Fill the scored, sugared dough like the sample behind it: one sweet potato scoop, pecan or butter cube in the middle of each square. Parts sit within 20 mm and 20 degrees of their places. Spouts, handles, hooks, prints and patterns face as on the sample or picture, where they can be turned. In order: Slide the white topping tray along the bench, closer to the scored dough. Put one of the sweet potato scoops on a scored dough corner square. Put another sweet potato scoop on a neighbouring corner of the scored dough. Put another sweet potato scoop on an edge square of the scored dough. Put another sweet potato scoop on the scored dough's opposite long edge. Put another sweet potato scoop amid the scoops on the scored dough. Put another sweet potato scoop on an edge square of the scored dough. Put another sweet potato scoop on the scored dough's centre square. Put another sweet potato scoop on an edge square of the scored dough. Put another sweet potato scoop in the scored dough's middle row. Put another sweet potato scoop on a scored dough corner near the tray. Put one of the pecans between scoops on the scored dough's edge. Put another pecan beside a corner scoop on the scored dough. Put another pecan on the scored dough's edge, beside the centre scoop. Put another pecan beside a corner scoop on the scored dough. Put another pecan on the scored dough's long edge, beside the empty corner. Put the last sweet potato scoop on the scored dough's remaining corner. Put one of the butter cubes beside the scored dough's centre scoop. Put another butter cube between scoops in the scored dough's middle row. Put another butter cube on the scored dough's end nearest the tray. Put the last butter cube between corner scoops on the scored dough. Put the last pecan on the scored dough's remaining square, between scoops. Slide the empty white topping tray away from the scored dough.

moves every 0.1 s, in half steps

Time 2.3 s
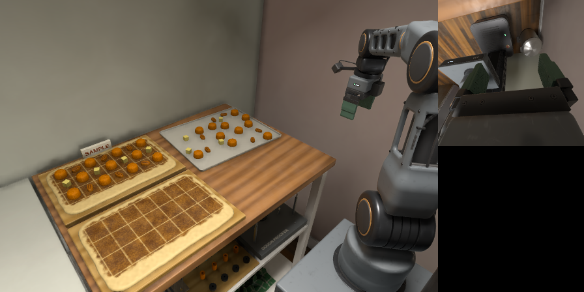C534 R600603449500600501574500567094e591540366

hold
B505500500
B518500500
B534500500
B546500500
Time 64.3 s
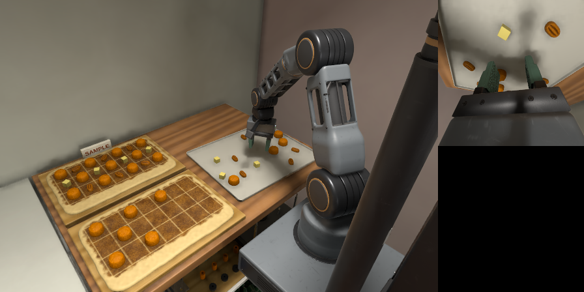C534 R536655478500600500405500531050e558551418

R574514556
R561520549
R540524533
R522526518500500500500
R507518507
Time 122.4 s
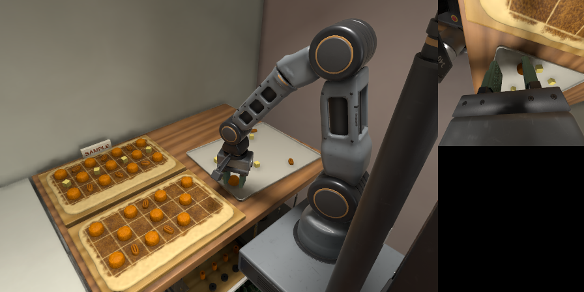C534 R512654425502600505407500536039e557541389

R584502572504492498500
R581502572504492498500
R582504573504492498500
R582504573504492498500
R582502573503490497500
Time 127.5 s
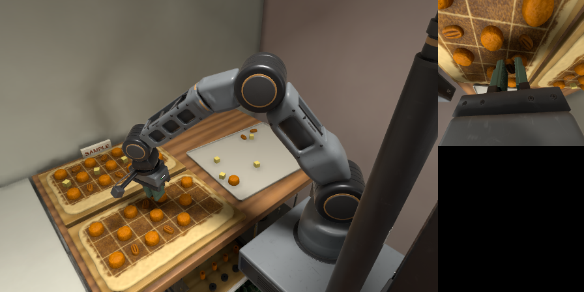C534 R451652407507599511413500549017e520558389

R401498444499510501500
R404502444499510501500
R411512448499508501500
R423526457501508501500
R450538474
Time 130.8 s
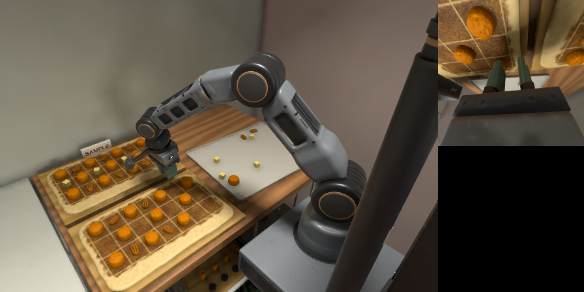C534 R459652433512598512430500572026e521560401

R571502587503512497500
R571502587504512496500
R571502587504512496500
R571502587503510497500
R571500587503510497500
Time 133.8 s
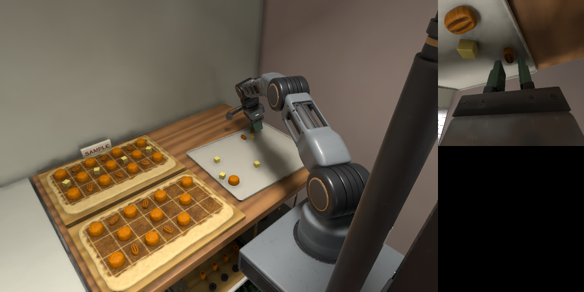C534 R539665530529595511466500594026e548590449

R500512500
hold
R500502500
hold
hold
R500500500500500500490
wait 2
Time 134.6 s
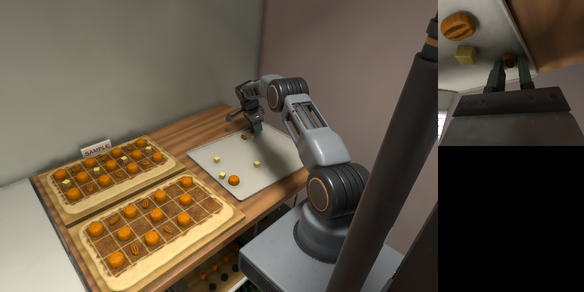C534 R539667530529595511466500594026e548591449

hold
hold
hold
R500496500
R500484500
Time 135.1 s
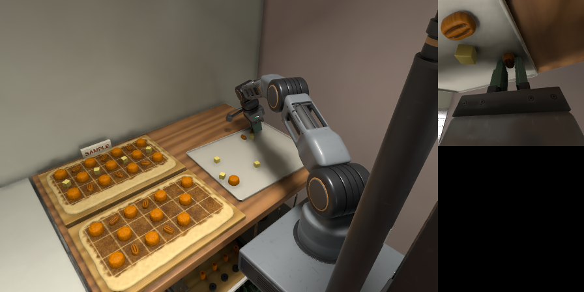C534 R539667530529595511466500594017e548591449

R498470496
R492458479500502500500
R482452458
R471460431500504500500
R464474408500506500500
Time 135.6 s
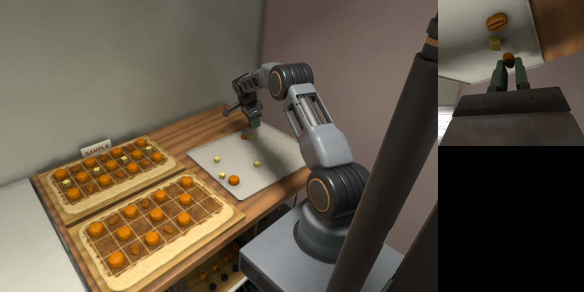C534 R535657519529595510468500595017e547578443

R459488398500508500500
R458494396500508500500
R458496396497508500500
R459496395497508500500
R458496394499508501500
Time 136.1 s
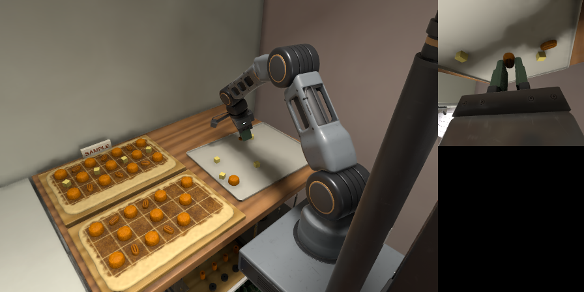C534 R524655491530595508474500597017e544562428

R456498395500508500500
R458498396500508500500
R458496396497508500500
R458496396497506500500
R456496395500506500500
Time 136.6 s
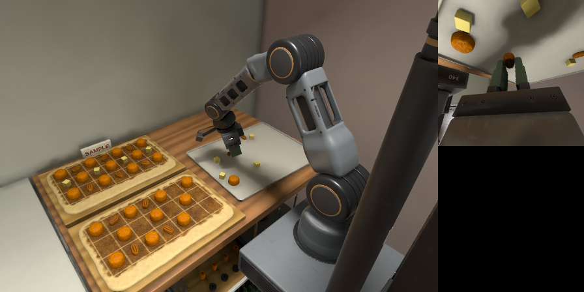C534 R513654464531595506480500598017e541554413

R456498395500508500500
R458498396499508501500
R458498396499508501500
R456496395499508499500
R456496395499508499500
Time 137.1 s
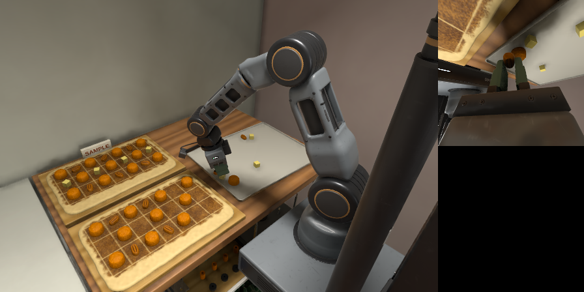C534 R502653435531595505487499599017e539549400

R456498398499508501500
R458498396499508501500
R456500398499508501500
R459508403500506500500
R464516416499506499500
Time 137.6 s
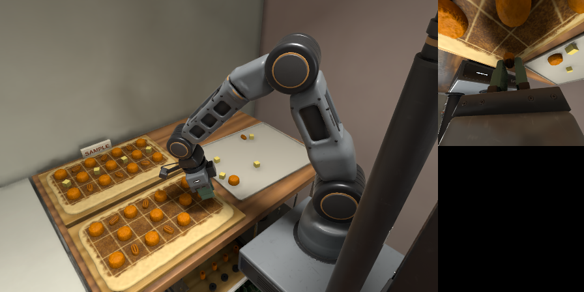C534 R491654409531595503493499600017e535549390

R475528443
R485536469499504501500
R493534487499502501500
R496524496
R499514499
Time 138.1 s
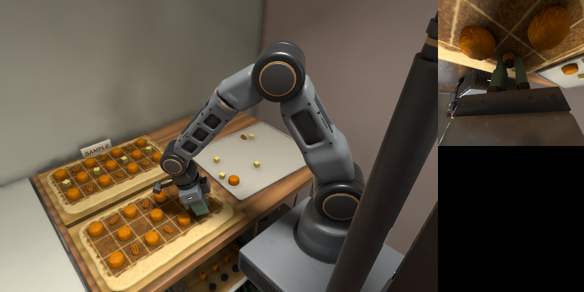C534 R488661403531595502495500600017e529552389

R500510500
hold
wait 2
R500498500500500500533
hold
R500498500
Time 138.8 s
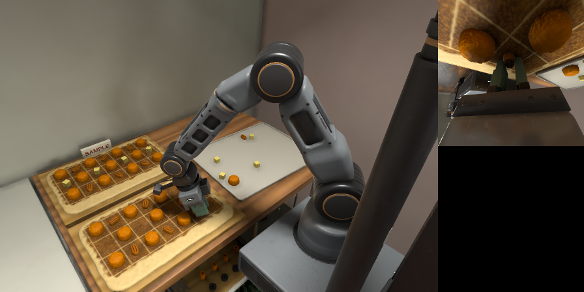C534 R488662403531595502495500600017e528552389

R500496500
hold
R501494501
R501482501
R503470506
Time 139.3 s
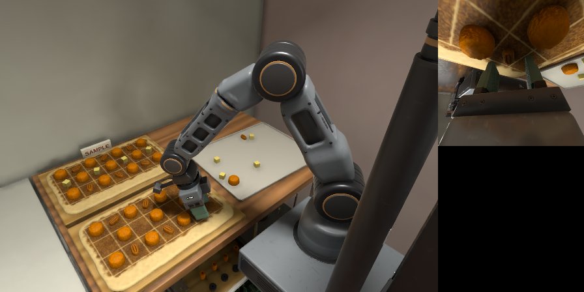C534 R488660403531595502495500600050e529551389

R513462524500502506500
R527460547500504511500
R540474568499506516500
R546492580498506517500
R549504585499506518500
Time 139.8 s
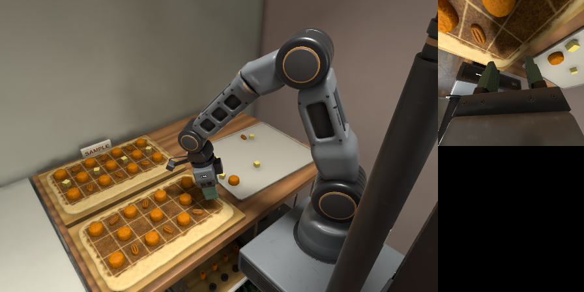C534 R496653416521598500499501600050e541546392

R550508586502506518500
R552512585502506518500
R549516582500506517500
R541520573502504516500
R533524559502504513500
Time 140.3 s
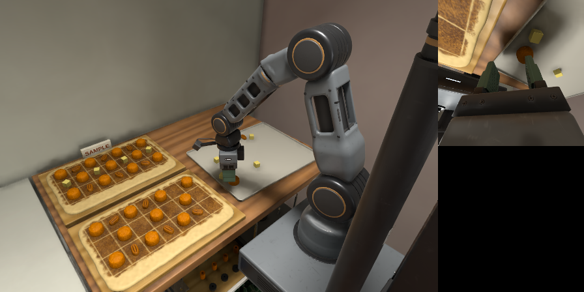C534 R509656438504600499504500600050e549545399

R522528538500502508500
R512526520502502504500
R504516507
R500506503
hold
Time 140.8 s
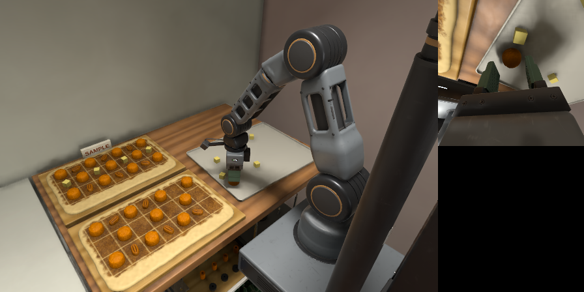C534 R512661444500600500505500600050e548547403

hold
R501524499500486500481
R503544500500474500500
R501538501500480500500
R500518500
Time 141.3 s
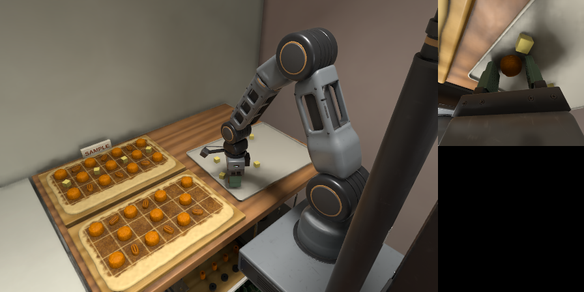C534 R512668444500600500493500600050e545549407

hold
hold
hold
hold
hold
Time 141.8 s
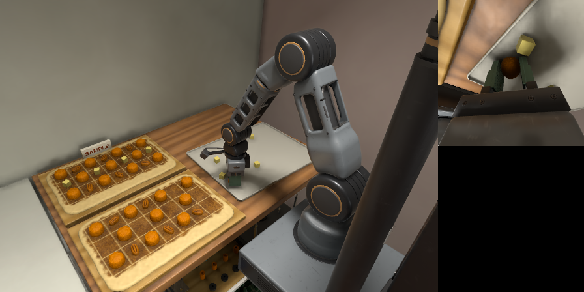C534 R512668444500600500493500600032e544549407

hold
R501486501
R500472500
R499454499
R494438492
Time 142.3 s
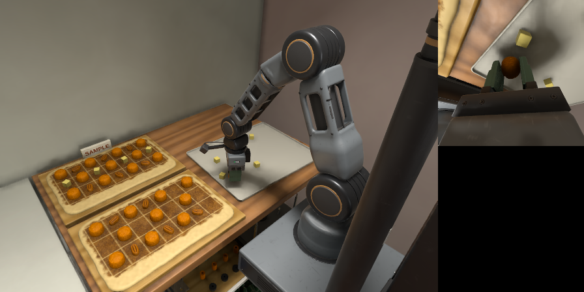C534 R512661444500600500493500600032e547547404

R485428475500498500500
R476430455500494500500
R464454436499492499500
R454484420499490499500
R451508412500488500500
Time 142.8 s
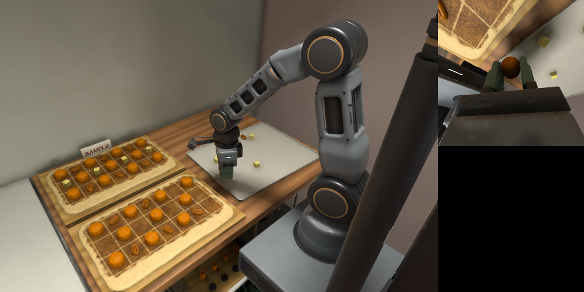C534 R503649428501600501486499599032e553542392

R453520413499490501500
R458530422499490501500
R464538436499492501500
R478542457
R488540478500498500500
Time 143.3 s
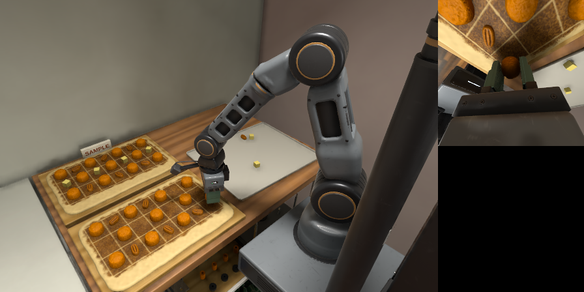C534 R494658411500600500480500598032e546544389

R496534493
R499524499
R500516500
R500510500
R500504500
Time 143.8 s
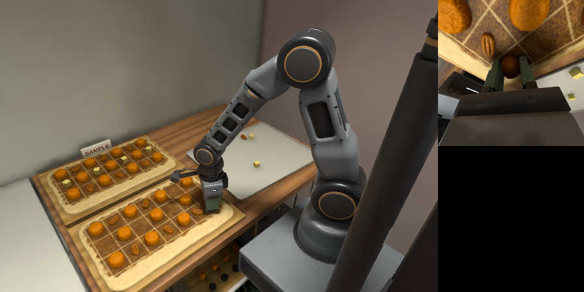C534 R494663411500600501479499598032e541546391

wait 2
R500498500500500500514
hold
R500498500
R500498500
R500496500
R500494500
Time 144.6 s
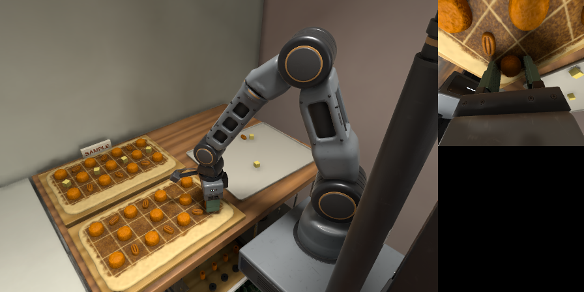C534 R494662411500600501479499598046e541546391

R501480501
R504464507
R521458531500494500500
R538464556499490499500
R554480576499486499500
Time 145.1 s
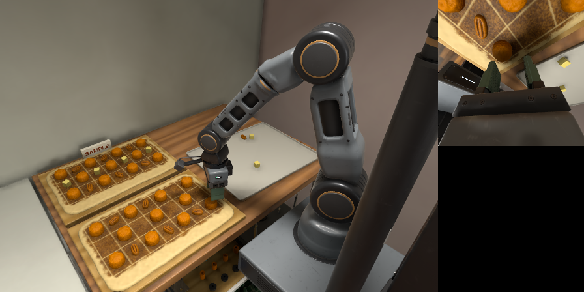C534 R498654417500600500476500597046e549543390

R563494588500484500500
R567504592500482500500
R567506592500482500500
R566508593500484500500
R566508593501484499500
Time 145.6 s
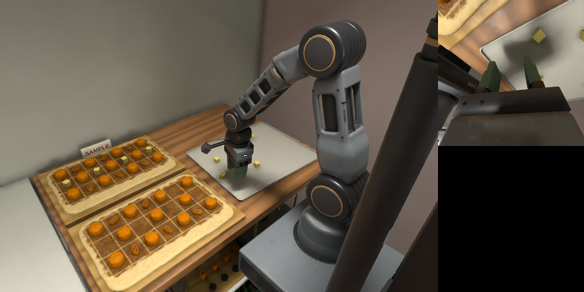C534 R515654441499600500461500592046e554543397

R567508595501482499500
R566510590501482499500
R559518581500486500500
R548524568500488500500
R532528547501492499500
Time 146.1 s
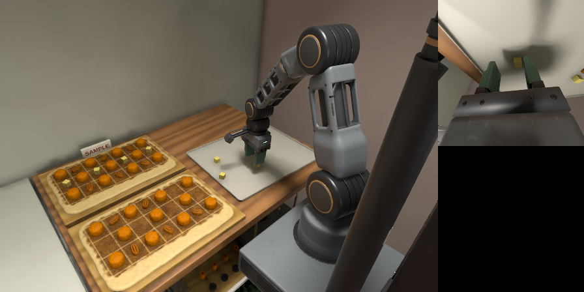C534 R530657461499600499449500586046e556547410

R519528526501496499500
R507518510
R502506504
hold
hold
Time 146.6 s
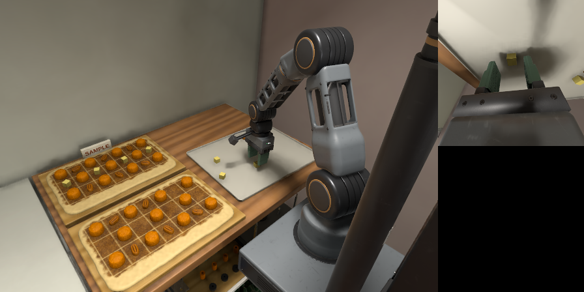C534 R534661467500600500447500585046e555549414

R500524500500504500470
R501546501500510500500
R500540503
R499516501
R500504500
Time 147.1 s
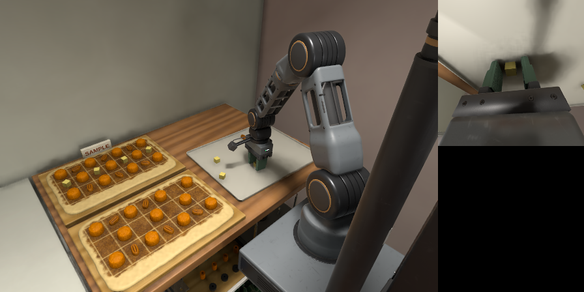C534 R534668467500600500451500587033e554552419

hold
R500500500
hold
hold
hold
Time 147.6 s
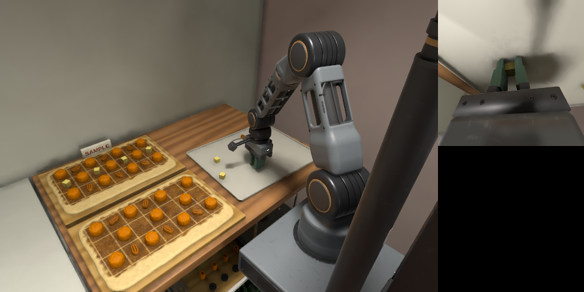C534 R534669467500600500451500587017e554553419

R500486500
R499470499
R487458488500502500500
R471452475500504500500
R451458456500506500500
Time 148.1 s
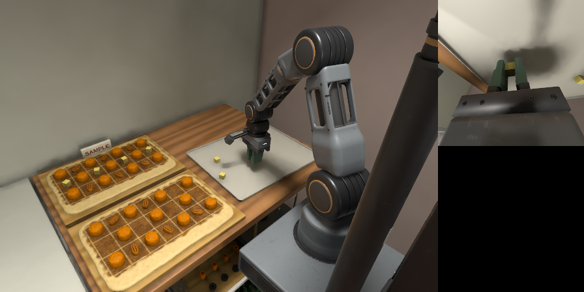C534 R529659463500600500452500588017e555549412

R433472439500506500500
R423486433500508500500
R420492430500508500500
R420494430500508500500
R419496428500508500500
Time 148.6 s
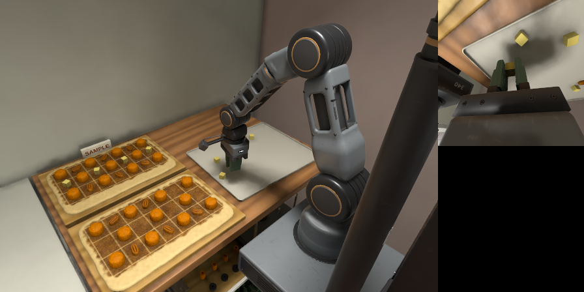C534 R509656445501600501459500591017e550546402

R419496428499508501500
R419496431499508501500
R419496431499508501500
R419496428500508500500
R419496428500508500500
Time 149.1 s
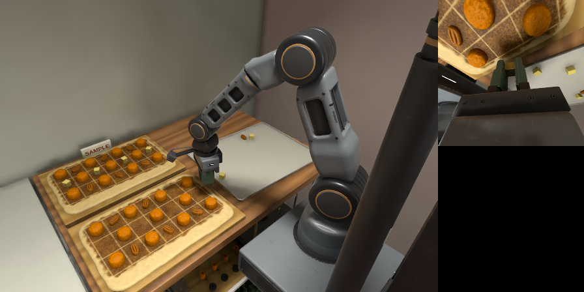C534 R487654426501600501466500594017e542547396

R418496430499508501500
R418496430499508501500
R418496430499508501500
R419496428500508500500
R420496430500508500500
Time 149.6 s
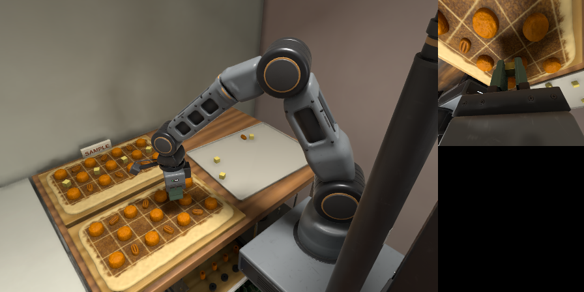C534 R466653407501600501473500596017e531551390

R420498430499508501500
R419502431499508501500
R426514438499506501500
R439526448500506500500
R462534467
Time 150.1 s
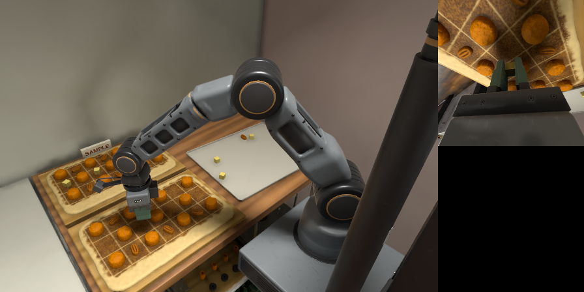C534 R447656390501600500479500598017e518559384

R481538485500502503500
R494534494
R499526499
R500516500
R501510501
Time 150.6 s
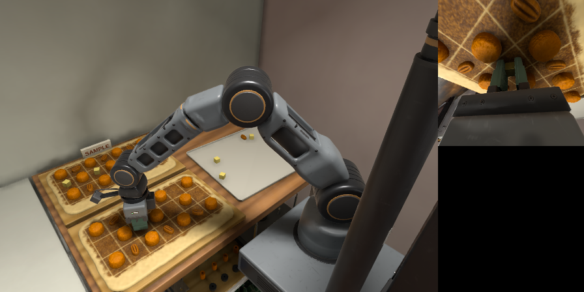C534 R446663389500600500479500598017e514563384

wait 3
R500498500500500500517
hold
R500496500
hold
R500496500
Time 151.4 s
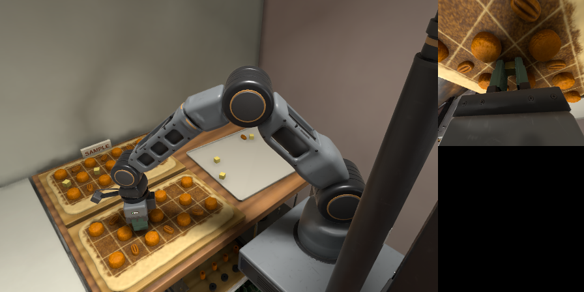C534 R446663389500600500479500598023e514563384

R500494500
R500480503
R506466508
R521456531500502500500
R538458556
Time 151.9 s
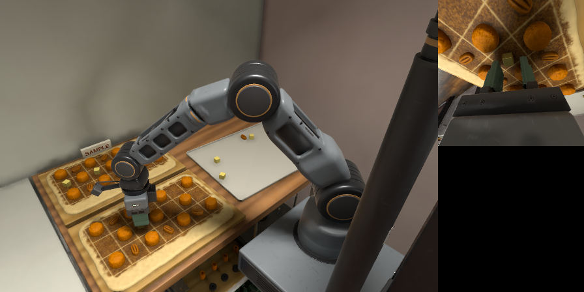C534 R448656392500600500480500598034e518559385

R554472576499504499500
R562488586499504499500
R563498590500504500500
R565502592501504499500
R566504593501506499500
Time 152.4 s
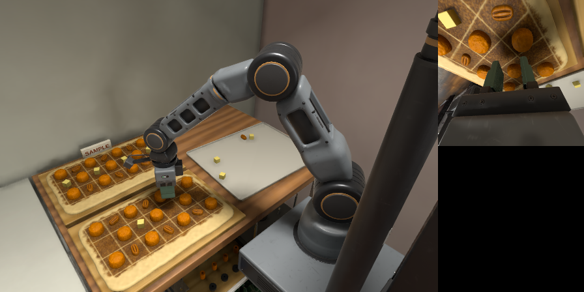C534 R464653415500600500483500599034e528553393

R566504593
R565502592500504500500
R565502592500504500500
R563502593501506499500
R565504592
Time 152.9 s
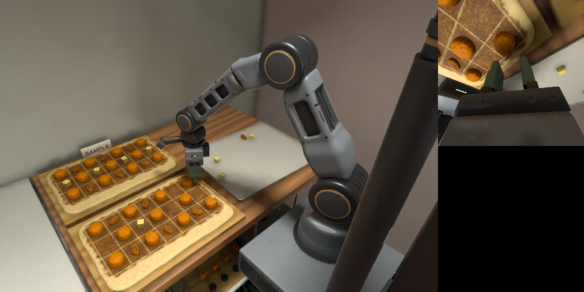C534 R479654437500600500487500599034e536551402

R565504592500504500500
R565502592500504500500
R565502592501506499500
R563504593
R563504593500504500500
